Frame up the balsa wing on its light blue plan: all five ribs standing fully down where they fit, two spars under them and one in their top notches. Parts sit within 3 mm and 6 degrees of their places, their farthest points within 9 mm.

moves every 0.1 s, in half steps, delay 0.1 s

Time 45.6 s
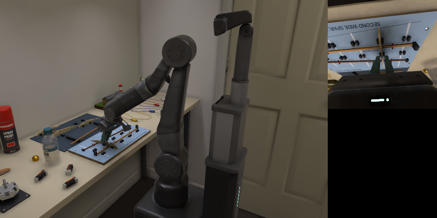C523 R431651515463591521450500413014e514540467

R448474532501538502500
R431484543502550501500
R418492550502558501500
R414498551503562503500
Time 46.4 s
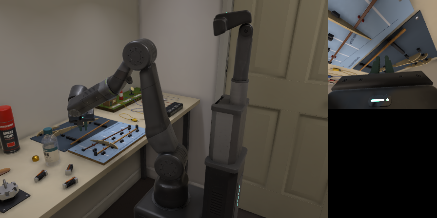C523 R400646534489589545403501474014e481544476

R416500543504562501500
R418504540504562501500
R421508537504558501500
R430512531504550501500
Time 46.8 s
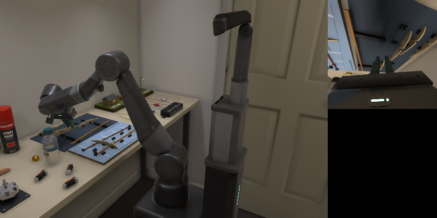C523 R381647543511587547402501521014e455555482

R446514522502540501500
R461512516502528501500
R478506510502516499500
R491502504500508500500
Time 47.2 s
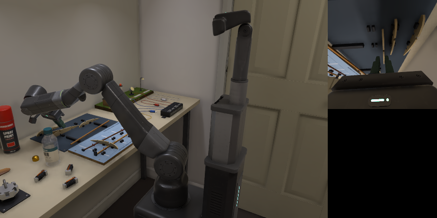C523 R370650548524587544412500547014e437569487

R499500502
hold
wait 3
R504498499
hold
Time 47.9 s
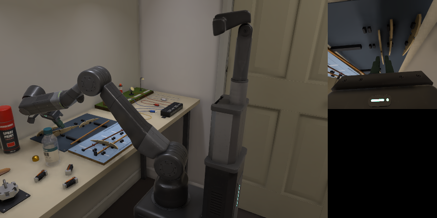C523 R369650548525587544413500549014e435571488

hold
R502498499
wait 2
R505504503
R506512507
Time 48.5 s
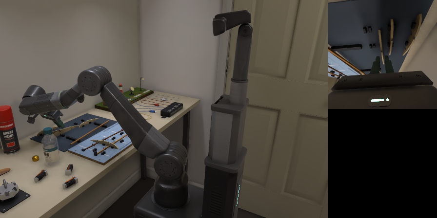C523 R370650548524587544413500549014e436571488

R507518511
R509520510
R508518508
R505512505
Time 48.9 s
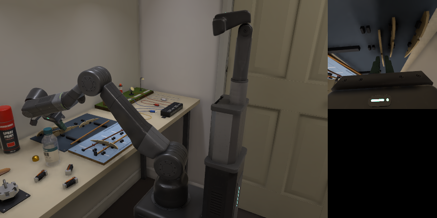C523 R371654550525587543413500549014e435572489

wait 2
R502498499500500500496
R502500499
R502500501500500500496
hold
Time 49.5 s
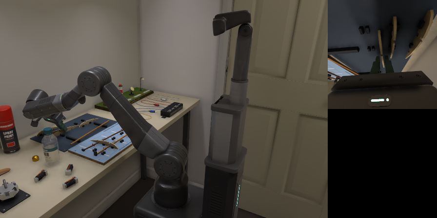C523 R371656550525587543413500549014e435572489

R502498499500500500497
hold
hold
hold
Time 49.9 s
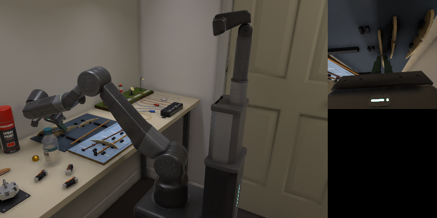C523 R371656551525587543413501549004e435572489

R502500499501500502497
hold
hold
R502500499500500500504
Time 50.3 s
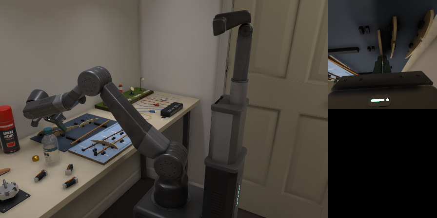C523 R371656551524587544413500549004e435572489

hold
hold
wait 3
R502484501500500500492
R504468499
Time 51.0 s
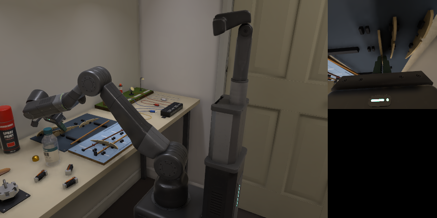C523 R371655550524587544413500549004e435572489

R517450493500490500500
R536444486500476500500
R559454474500460500500
R577472461500444500500
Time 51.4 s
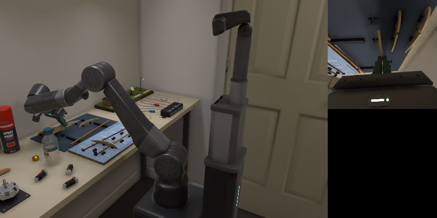C523 R376645549519587547407500537004e447561485

R586488450500436500500
R588496442500432500500
R586500434499432498500
R586500428498432499500
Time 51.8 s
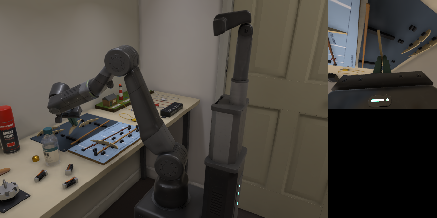C523 R392643539498586551400500496004e468548478

R583500420498432501500
R579500413500432500500
R574502410499434498500
R567506410498436499500
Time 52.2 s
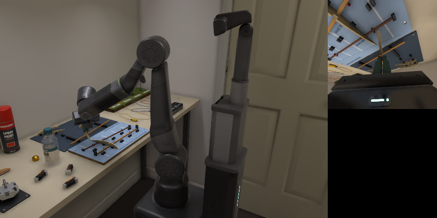C523 R410643522473586543416500446004e496540471

R555516419498446499500
R543526435499458498500
R527528454499472498500
R515524471498482501500
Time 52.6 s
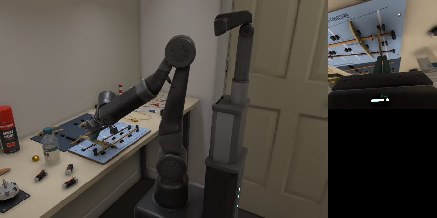C523 R423647503458586528446501416004e517540468

R505516488
R501510498
R500504500499500498500
hold
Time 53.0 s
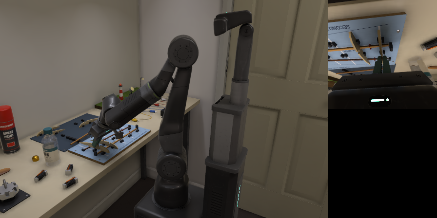C523 R424650501456586525451500413004e517540468

hold
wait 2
R498500501
hold
R498500501
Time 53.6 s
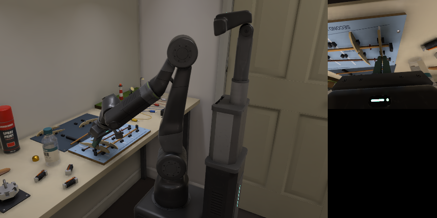C523 R424650501457587525451500413004e516540468

hold
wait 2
R500502500
R500506500
R500508500
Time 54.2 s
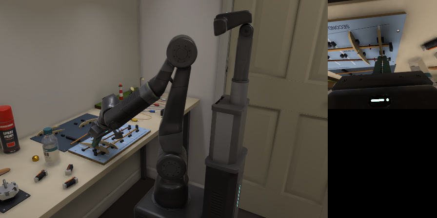C523 R424650501457587525451500413004e516540468

R501508502
R501508502
R500510500
R500510500
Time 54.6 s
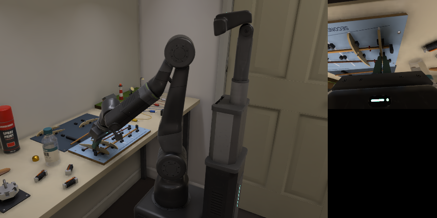C523 R424652501457587524451500413004e514539469

R502510499
R502506499
hold
hold
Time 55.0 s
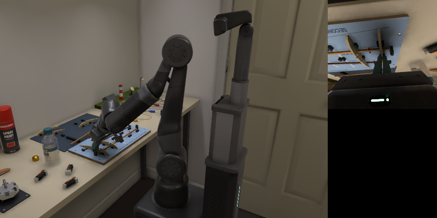C523 R424653501456587525451500413004e513539469

R502504499
hold
R500506500
hold
R500500500
hold
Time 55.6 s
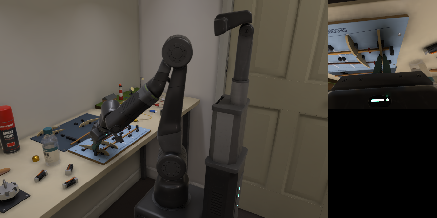C523 R424653501456587525451500413004e512539469

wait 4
R502500499500500500510
hold
hold
hold
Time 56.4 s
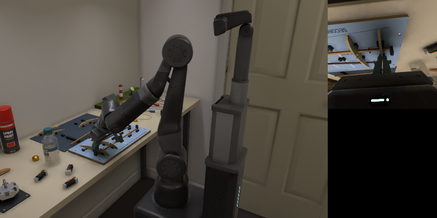C523 R424653501456587525451500413004e513539469

hold
hold
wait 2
R501490502
R499480504500502500500
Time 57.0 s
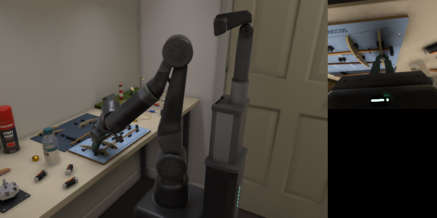C523 R424653501456587525451500413014e514539469

R492470519500510500500
R485466537500520500500
R474474565500536500500
R466484590500550500500
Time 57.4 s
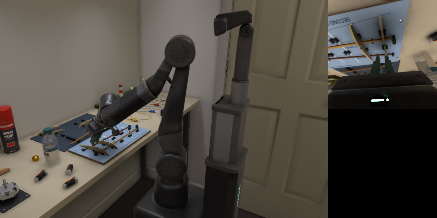C523 R422647507459587529442500419014e515540468

R459494604500560500500
R456498609500564500500
R457500611502564499500
R459500610502564499500
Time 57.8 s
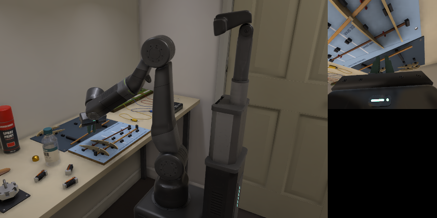C523 R412646532479587545410500457014e491541474

R461500610502564499500
R460500608502564501500
R460500606502564501500
R461502603502562499500
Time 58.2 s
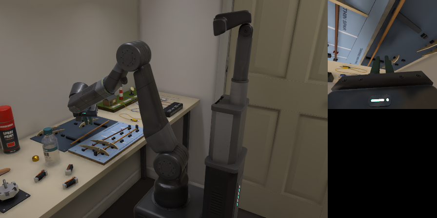C523 R404646552499587550400500498014e474546482

R463510596502558499500
R468514585502552499500
R476514566500540500500
R483512546501528502500
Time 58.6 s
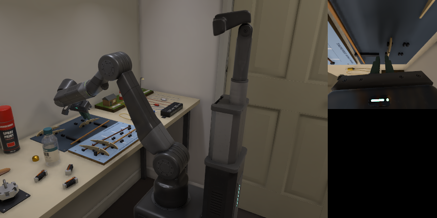C523 R395649574521587545409501541014e451561498

R490508525502516501500
R497504511502508499500
R499500504
hold
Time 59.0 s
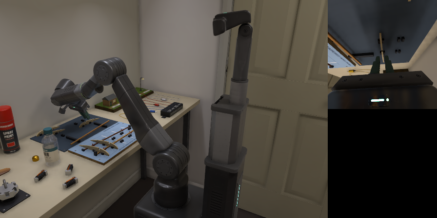C523 R394650578525587543413501549014e448565501

hold
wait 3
R503496497
hold
hold
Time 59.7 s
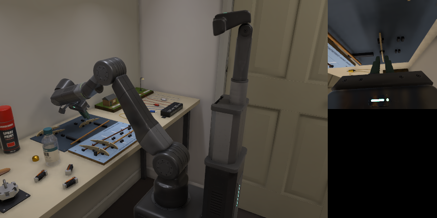C523 R394650577525586544413500549014e448565501

hold
R503506503
R506514507
R506520509
R506520509
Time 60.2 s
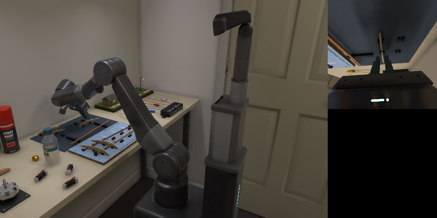C523 R394651578525587544413500549014e447565502

R506518507
R505514503
R504506499501502502500
R502500499
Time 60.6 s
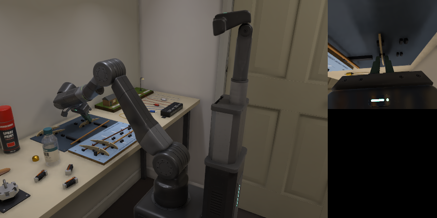C523 R395655580525586544413500549014e447567503

R502498499500500500500
R500498500500500500496
R500498500500500500500
R502498499500500500496
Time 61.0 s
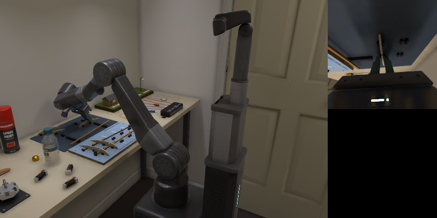C523 R395656580525587544413500549014e447567503

R502500499500500500497
hold
R501498498
hold
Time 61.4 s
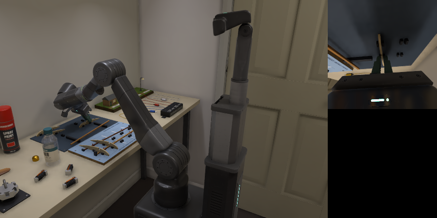C523 R395656580525587543413500549004e446567503

R501498498500500500497
hold
hold
R502498499500500500504
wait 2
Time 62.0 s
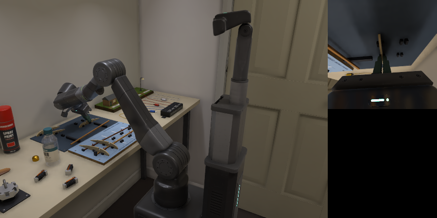C523 R395656580525587543413500549004e447567503

hold
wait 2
R502484499500500500492
R503466497500498500500
R513450486500488500500
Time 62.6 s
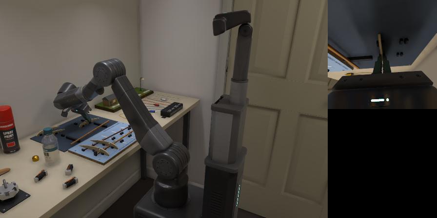C523 R395653580525587543413500549004e448566502

R524446473500476500500
R542456456501460502500
R555474440500446500500
R564486429500436500500
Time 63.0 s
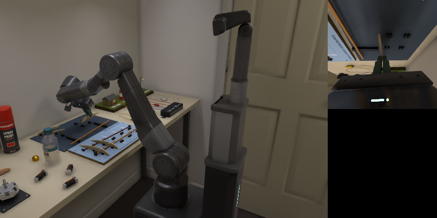C523 R402644573514587548404500528004e463553493

R567494424500432500500
R568498422500432500500
R568502420498432501500
R568502420498430499500
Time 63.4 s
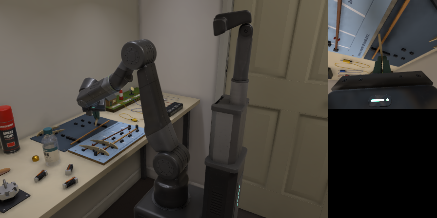C523 R416643557488586549403500477004e488542480

R570500420499430498500
R568500420500434500500
R565504425500436500500
R556516436499444498500
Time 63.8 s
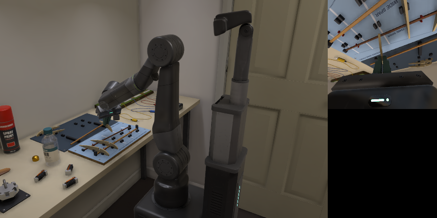C523 R431643539465586537427500432004e511539468

R542526448499456498500
R526528464499470498500
R515524479499482498500
R508516492
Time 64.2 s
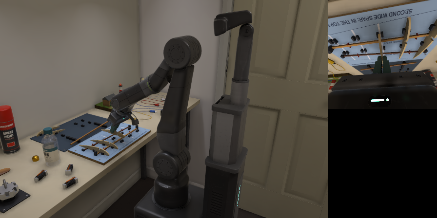C523 R439648530457586527448500415004e517540465

R501508498
hold
hold
R500500500
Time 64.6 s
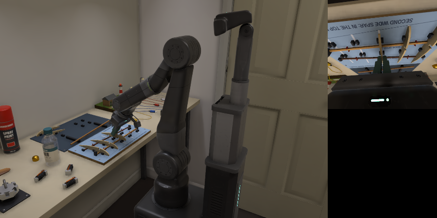C523 R440650529457587525451500413004e516540465

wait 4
R499502502
hold
hold
hold
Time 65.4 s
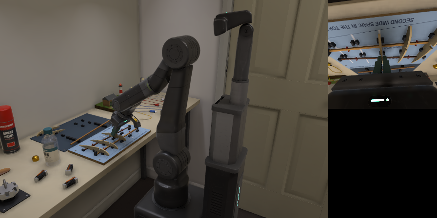C523 R440650529457587525451500413004e516540465

hold
R500502500
R499506498
R501510498
R502508499
R500508500
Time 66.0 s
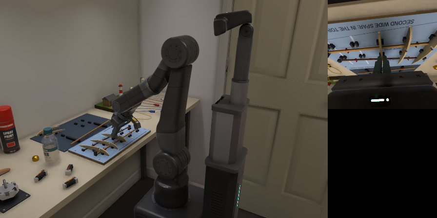C523 R440652529457587525451500413004e515540466

R500508500
R500512500
R500514500
R500500500
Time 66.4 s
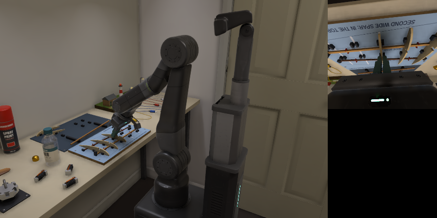C523 R440652529456586525451500413004e514539466

hold
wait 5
R498502501
hold
hold
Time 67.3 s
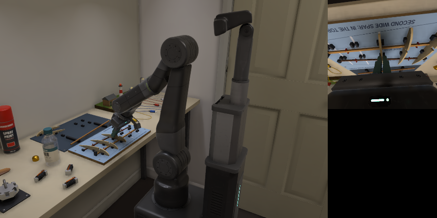C523 R440652529457587525451500413004e514540466

hold
R500504500
R501504498
R503504497
R502504499
R500506500
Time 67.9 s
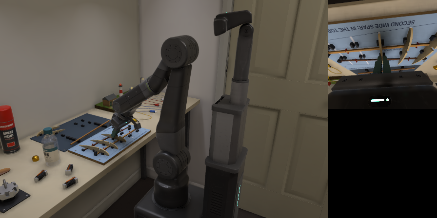C523 R440652529456586525451500413004e515540466

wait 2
R498506501
R498510501
R498512501498498501500
R498514501
